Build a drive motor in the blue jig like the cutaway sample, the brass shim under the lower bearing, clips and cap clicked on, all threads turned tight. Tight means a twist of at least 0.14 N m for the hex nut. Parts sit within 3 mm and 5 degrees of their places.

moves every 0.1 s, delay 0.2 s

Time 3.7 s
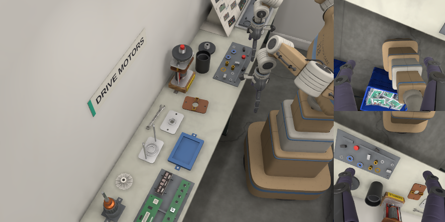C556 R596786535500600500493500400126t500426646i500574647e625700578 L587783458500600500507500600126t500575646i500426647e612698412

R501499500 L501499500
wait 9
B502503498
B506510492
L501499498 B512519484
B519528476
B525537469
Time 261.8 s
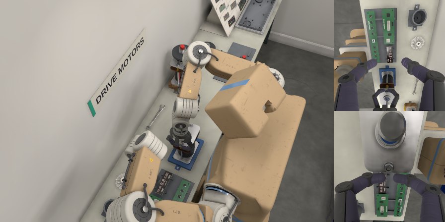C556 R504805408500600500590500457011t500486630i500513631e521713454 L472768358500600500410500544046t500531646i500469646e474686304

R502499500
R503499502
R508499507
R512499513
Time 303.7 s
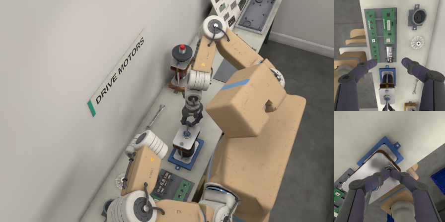C556 R517801435500600500599500517000t500494644i500508645e536706479 L472768358500600500410500544046t500531646i500469646e474686304

hold
R501501500500503500500
hold
R501501500500504500500
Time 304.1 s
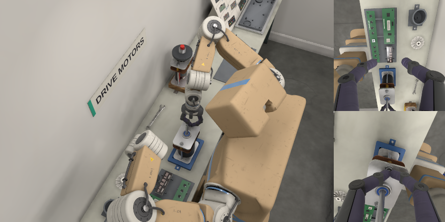C556 R517801435500600500598500478000t500494644i500508645e536707479 L472768358500600500410500544046t500531646i500469646e474686304

R501501500500521500500e499500499
R501501500500539500500
R501501500500549500500
R502501500500548500500
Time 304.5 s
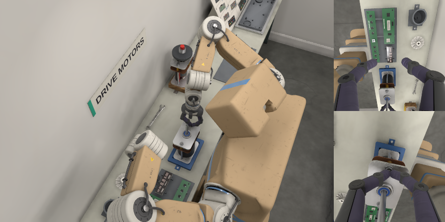C556 R517801435500600500588500453000t500494644i500508645e536706479 L472768358500600500410500544046t500531646i500469646e474686304

R502501500500532500500
hold
hold
hold
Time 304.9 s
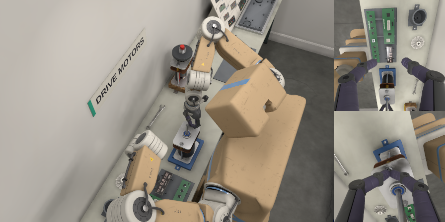C556 R517801435499600500559500419000t500494644i500508645e535707480 L472768358500600500410500544046t500531646i500469646e474686303

R502501500500517500500
R502501499500530500500
R502501499500524499500e499500499
R502501499500511499500
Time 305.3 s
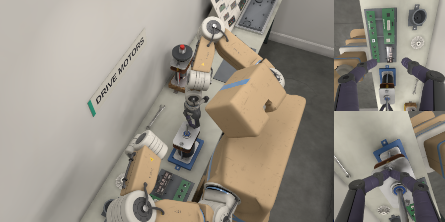C556 R517801435499600500542501409000t500494644i500508644e535708480 L472768358500600500410500544046t500531646i500469646e474686303

hold
hold
R502501499500516500500
R502501499500529500500
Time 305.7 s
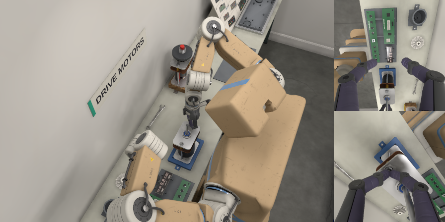C556 R517801435500600501534501406000t500493644i500508644e535707479 L472768358500600500410500544046t500531646i500469646e474686303

R502501499499524500500
hold
hold
hold
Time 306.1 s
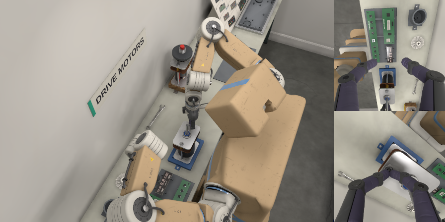C556 R516801435499600500508500400000t500493644i500508644e535708480 L472768358500600500410500544046t500531646i500469646e474686303

Rt500526482i500462470
Rt500512492i500479487
Rt500494500i500503499
Rt500487502i500512502
Rt500485503i500515503
Rt500484504
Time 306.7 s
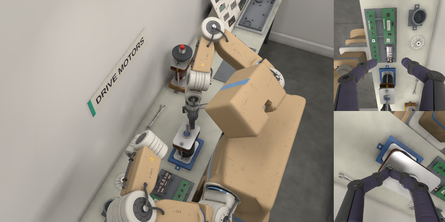C556 R516801435499600500507500400000t500491643i500507643e535708479 L472768358500600500410500544046t500531646i500469646e474686303

R501500501500501500500t500491502i500505501
Rt500500501
R501493500500498500500t500503500
R501481499500493500500
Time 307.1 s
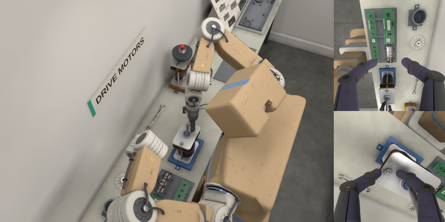C556 R517802435500600500506500400029t500475647i500521647e535708480 L472768358500600500410500544046t500531646i500469646e474686303

R500471497500486500500t500502499
R499465495500476500500
R497465492500469500500
R496467489500465500500e508477488
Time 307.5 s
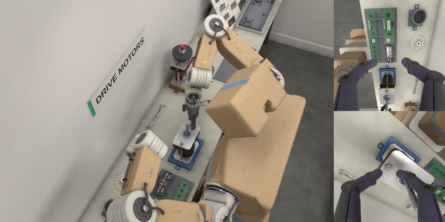C556 R516793434499600500520500402025t500479646i500521646e539701479 L472768358500600500410500544046t500531646i500469646e474686303

R495473486501464500500e504480484
R495477482500464500500e501484482
R494483479500464500500
R493489476500463500500
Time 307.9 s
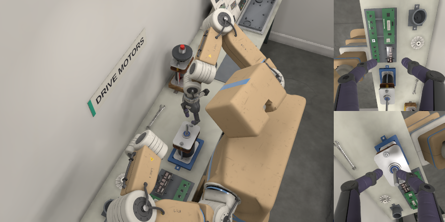C556 R514781430499600501565501424025t500479646i500521646e541693473 L472768358500600500410500544046t500531646i500469646e474686304

R492498476500463500500
R492507477500463500500
R492516481500464500500
R493522485500464501500
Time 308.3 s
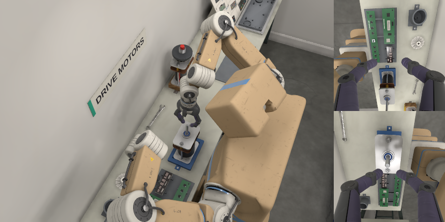C556 R510778420500600500595500468025t500479646i500521646e537691463 L472768358500600500410500544046t500531646i500469646e474686304

R493526488499465501500e487511486
R494529491499466501500
R496529494500470500500
R498528497500475501500
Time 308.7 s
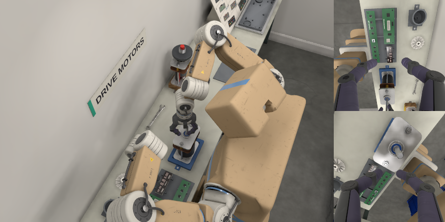C556 R506790413500600500597500524025t500479646i500521646e531696457 L472768358500600500410500544046t500531646i500469646e474686304

R500523499499484501500
R501517500499492501500
R502510500
R502504500
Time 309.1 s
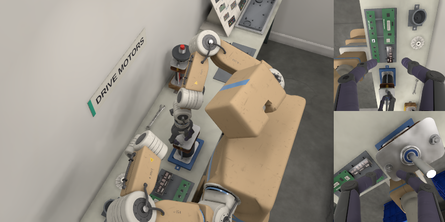C556 R505799412500600500588500548025t500479646i500521646e527702455 L472768358500600500410500544046t500531646i500469646e474686303

hold
hold
R501499501501502500500
R501499502501504500500
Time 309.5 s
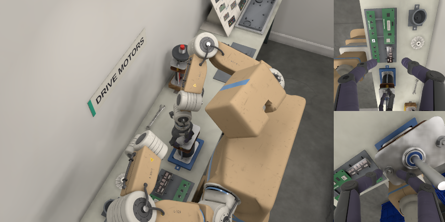C556 R506801412499600499587501549025t500479646i500521646e526702455 L472768358500600500410500544046t500531646i500469646e474686303

hold
R501498501
hold
hold
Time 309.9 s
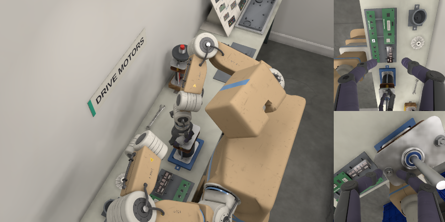C556 R505801412500600500589500546025t500479646i500521646e526702454 L472768358500600500410500544046t500531646i500469646e474686303

Rt500504500i500495500
hold
Rt500504500
Rt500504500i500495500
Rt500504500i500495500
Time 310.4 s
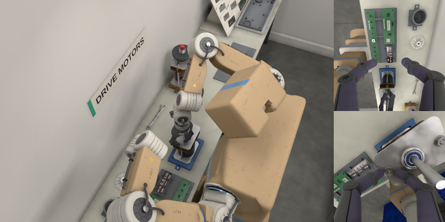C556 R505801412500600500589500546017t500483646i500516646e526702454 L472768358500600500410500544046t500531646i500469646e474686303

Rt500504500i500495500
Rt500504500i500495500
Rt500505498i500491497
Rt500519490i500472484
Rt500530481i500457468
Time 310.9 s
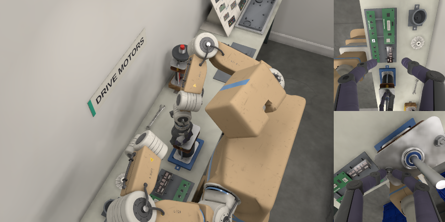C556 R505801412500600500589500546009t500487646i500512647e526702454 L472768358500600500410500544046t500531646i500469646e474686303

Rt500531480i500456466
Rt500526483i500460469
Rt500526482i500460467
Rt500527481i500459466
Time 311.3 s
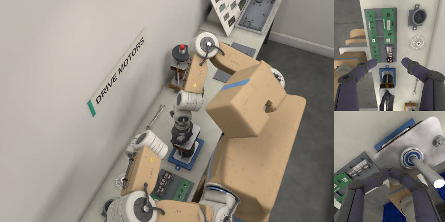C556 R506801412500600500589500546000t500493643i500507644e526702455 L472768358500600500410500544046t500531646i500469646e474686304

Ri500458466
R501501500500503500500
R501501500500517500500
R500501500500533500500
R500501500499540500500
R500501500500543500500
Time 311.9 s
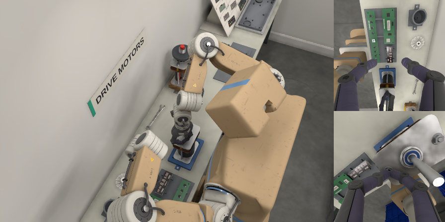C556 R506801412500600501595500532000t500493643i500507645e526703455 L472768358500600500410500544046t500531646i500469646e474686304

R500501500500543500500e497506502
R500501500500541501500
R500501500500526501500
hold
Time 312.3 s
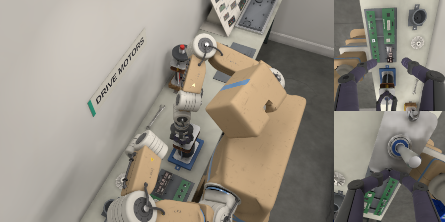C556 R506801412501600500596499473000t500493643i500508645e525706456 L472768358500600500410500544046t500531646i500469646e474686304

hold
hold
R501501500500513500500
R501501500500526500500
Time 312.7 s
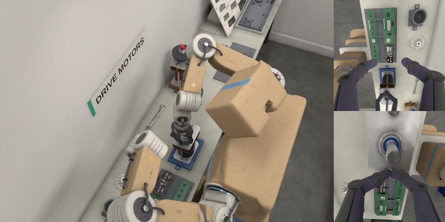C556 R506801412500600500591500459000t500493643i500508645e524706457 L472768358500600500410500544046t500531646i500469646e474686304

R501501500500532500500
R501501500500530501500
R501501500500519501500
R501501501500509500500
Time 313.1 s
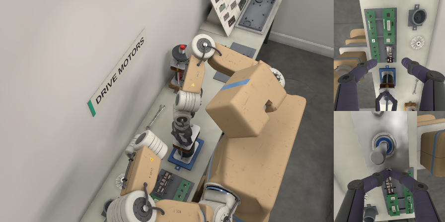C556 R506801412501600500572500431000t500493643i500507645e524708457 L472768358500600500410500544046t500531646i500469646e474686304

hold
hold
Ri500459466
Rt500519488i500468478
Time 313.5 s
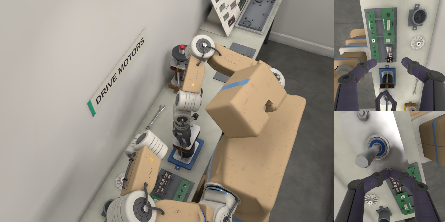C556 R506801412501600500564500423000t500493643i500507645e524709458 L472768358500600500410500544046t500531646i500469646e474686304

Rt500502498i500491494
Rt500489503i500509502
Rt500487503i500513502
R501500501t500485504i500515503
Rt500487503i500509502
Rt500497501i500503501
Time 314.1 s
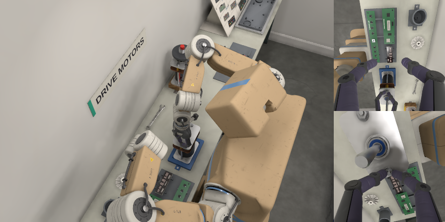C556 R505801412500600500563500423019t500482646i500517646e524709458 L472768358500600500410500544046t500531646i500469646e474686304

Rt500502500i500499500
hold
hold
hold
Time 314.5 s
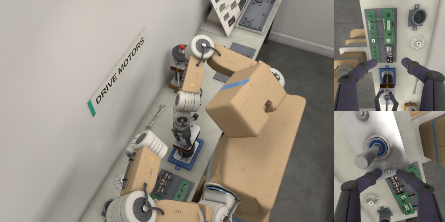C556 R506801412500600500563500423023t500480646i500520647e524709457 L472768358500600500410500544046t500531646i500469646e474686303

R501499500500489500500
R501499500500477501500
R501499500500467501500e503493498
R502499500500460500500
R502498501500457500500
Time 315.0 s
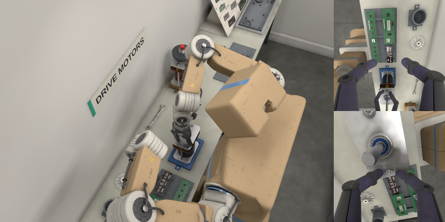C556 R505802412500600500583500444023t500480646i500519647e524707457 L472768358500600500410500544046t500531646i500469646e474686303

R501498501500457500500
R501499501499463500500
R501499501500472500500
R501499500500485500500
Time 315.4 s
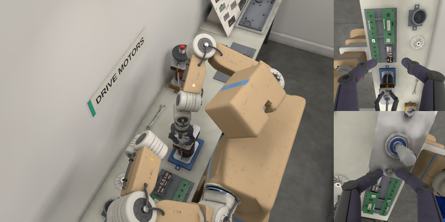C556 R505801412500600500600500494023t500480646i500519647e525705456 L472768358500600500410500544046t500531646i500469646e474686303

hold
hold
hold
Rt500506500i500495500
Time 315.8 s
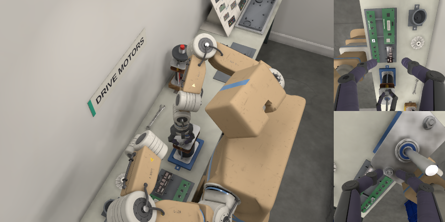C556 R505801412500600500599500513023t500480646i500519647e525705456 L472768358500600500410500544046t500531646i500469646e474686303

hold
Rt500506500i500495500
Rt500506500i500495500
Rt500506500i500495500
Rt500501500i500495500
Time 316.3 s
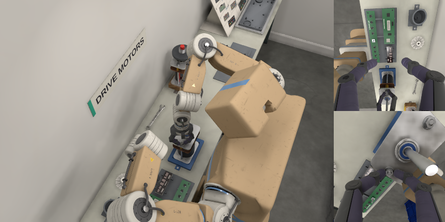C556 R505801412500600500599500512012t500486646i500515647e525705456 L472768358500600500410500544046t500531646i500469646e474686303

Rt500508496i500489495
Rt500522488i500470482
Rt500534478i500456467
Rt500533478i500457467
Rt500527481
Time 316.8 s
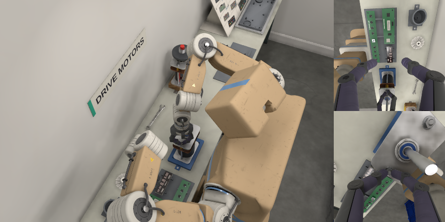C556 R505801412500600500599500513000t500494644i500509645e525704456 L472768358500600500410500544046t500531646i500469646e474686303

Rt500528480
Ri500458467
Ri500458466
hold
R501501501500507501500
R501501501500519501500e499501501
R501501501500528500500
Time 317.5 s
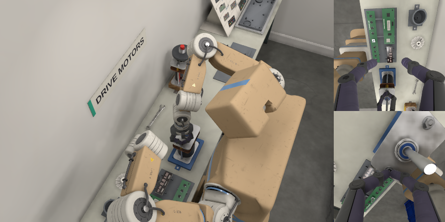C556 R505801412500600500600500510000t500494644i500509645e525705456 L472768358500600500410500544046t500531646i500469646e474686303

R501501501500532500500
R501501501500526500500
R501501501500514500500
hold
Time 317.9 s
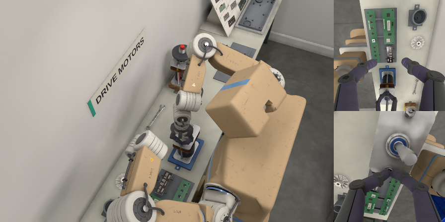C556 R505801412500600500596500472000t500494644i500509645e525706456 L472768358500600500410500544046t500531646i500469646e474686304

hold
R501501500500513500500
R501501500500525500500
R501501500500531500500
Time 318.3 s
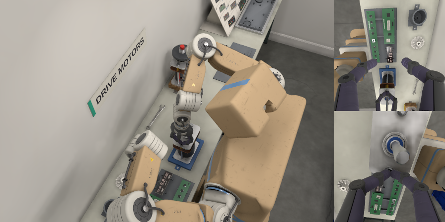C556 R505801412500600500593500463000t500494644i500509645e525706457 L472768358500600500410500544046t500531646i500469646e474686304

R502501500500530500500
R502501500500520500500
hold
hold
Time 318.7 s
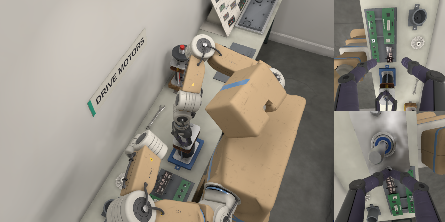C556 R505801412500600500573500432000t500494644i500509645e524708457 L472768358500600500410500544046t500531646i500469646e474686304

hold
Rt500520487i500467478
Rt500502497i500490494
Rt500488502i500508502
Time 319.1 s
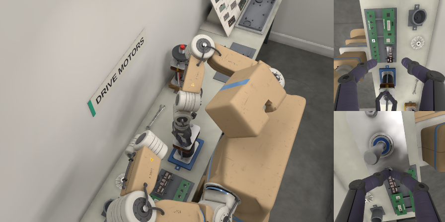C556 R505801412500600500572500431000t500494644i500508645e524708457 L472768358500600500410500544046t500531646i500469646e474686303

Rt500486502i500512502
R501500501t500485503i500514503
Rt500488503
Rt500498501i500503501
Rt500502500i500499500
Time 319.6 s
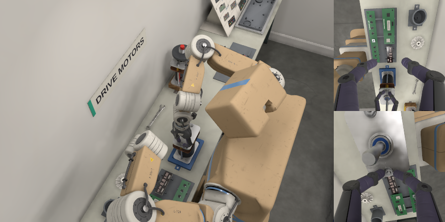C556 R505801412500600500572500431022t500480646i500519646e524708457 L472768358500600500410500544046t500531646i500469646e474686304

hold
hold
hold
R501499500500492501500
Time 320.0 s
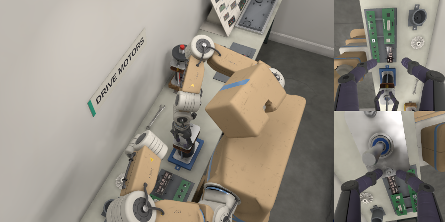C556 R505801412500600500572500431023t500480646i500519647e524708457 L472768358500600500410500544046t500531646i500469646e474686303

R501499500500482501500
R501499501500473500500e502494498
R502498501500467500500
R501498501500463500500
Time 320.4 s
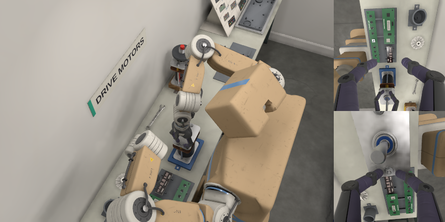C556 R505802412500600500586500449023t500480646i500519647e524707457 L472768358500600500410500544046t500531646i500469646e474686303

R501499500500461500500
R501499500500463500500
R502499501500464500500
R502499501500470500500
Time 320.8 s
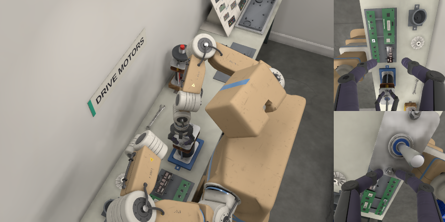C556 R505801412500600500600500500022t500480646i500519647e525705456 L472768358500600500410500544046t500531646i500469646e474686304

R501499501500478500500
R501499500500489500500
hold
hold
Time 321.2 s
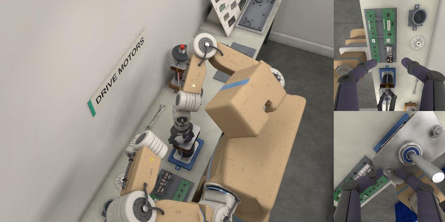C556 R505801412500600500595500532022t500480646i500519647e525704455 L472768358500600500410500544046t500531646i500469646e474686304

R501498501499500501500
hold
R502499501500500500500
Rt500505500i500495500
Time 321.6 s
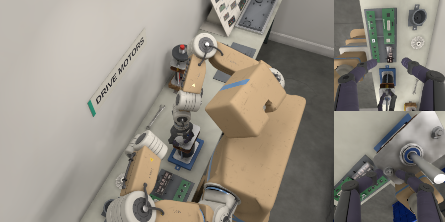C556 R505801412500600499595501532022t500480646i500519647e525704456 L472768358500600500410500544046t500531646i500469646e474686304

hold
R501499500t500505500i500495500
Rt500505500i500495500
Rt500505500i500495500
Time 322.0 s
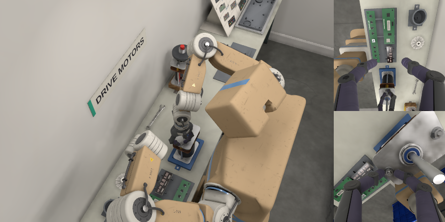C556 R505801412500600500595500532012t500486646i500514647e525704455 L472768358500600500410500544046t500531646i500469646e474686303

Rt500505500i500498500
Rt500506498i500490496
Rt500519489i500470483
Rt500530480i500456467
Rt500531479i500456466
Rt500526482i500460468
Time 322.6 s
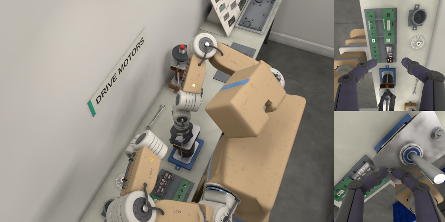C556 R505801412500600500595500532000t500494643i500508645e525704455 L472768358500600500410500544046t500531646i500469646e474686304

Ri500459468
Rt500527481i500458466
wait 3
R501500500500513501500e500500500
R501500500500525501500
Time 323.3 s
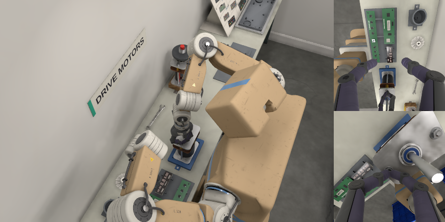C556 R505801412500600500595500533000t500494643i500508645e525704455 L472768358500600500410500544046t500531646i500469646e474686304

R501500500500531500500
R500500500500529500500
R501500500500519500500
hold
